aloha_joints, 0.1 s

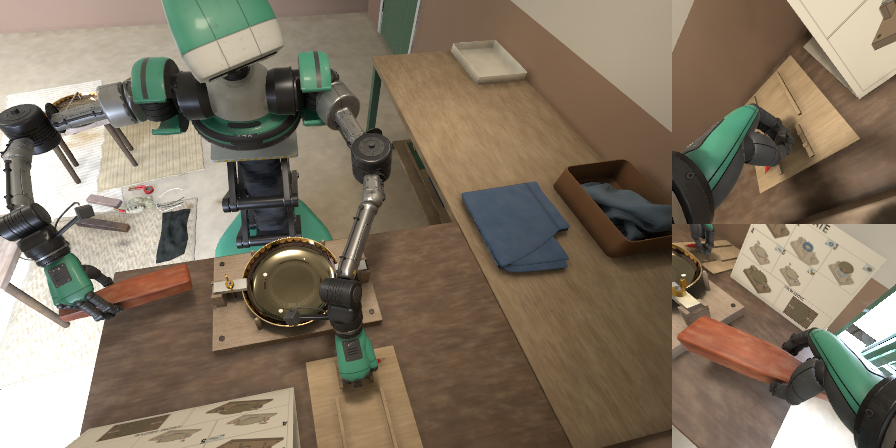R joints 99 76 -81 102 97 -54 10, 575 -288 85, -8 24 -97, 95 31 0, 42, tips 15 19 124, 23 77 125, 7 75 125, -10 43 56, -22 41 51. L joints 103 24 -98 49 69 -57 36, 762 217 1, -7 12 -99, -99 -8 6, 0, tips 15 -45 123, 23 -53 125, 5 -50 125, -10 -40 62, -21 -39 57. Torso joints 139. Base. Camera 955 143 796, -60 9 -80, 12 99 2
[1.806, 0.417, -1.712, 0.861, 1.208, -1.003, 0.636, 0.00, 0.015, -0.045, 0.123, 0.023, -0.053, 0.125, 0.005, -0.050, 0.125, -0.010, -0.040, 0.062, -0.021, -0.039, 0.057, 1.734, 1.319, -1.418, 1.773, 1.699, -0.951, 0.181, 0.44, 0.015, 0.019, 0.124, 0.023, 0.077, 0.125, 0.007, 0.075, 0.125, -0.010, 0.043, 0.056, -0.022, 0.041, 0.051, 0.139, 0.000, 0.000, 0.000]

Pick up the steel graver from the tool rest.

[1.795, 0.415, -1.713, 0.859, 1.200, -0.993, 0.642, 0.00, 0.016, -0.053, 0.120, 0.022, -0.048, 0.123, 0.005, -0.045, 0.123, -0.010, -0.040, 0.061, -0.021, -0.040, 0.055, 1.734, 1.320, -1.416, 1.773, 1.705, -0.952, 0.179, 0.29, 0.019, 0.052, 0.113, 0.022, 0.059, 0.121, 0.006, 0.058, 0.120, -0.010, 0.044, 0.055, -0.021, 0.041, 0.052, 0.140, 0.000, 0.000, 0.000]
